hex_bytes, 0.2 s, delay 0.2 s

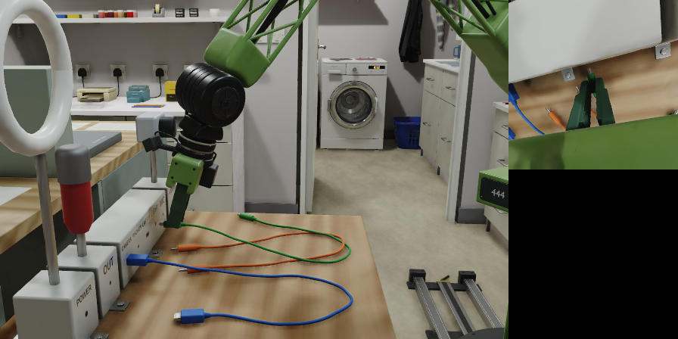R -143 337 863, -29 96 3, 10 0 100, 10. Camera 369, 0 26 97, 100 1 0

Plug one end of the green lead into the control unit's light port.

84A7FE80F800800800FFF
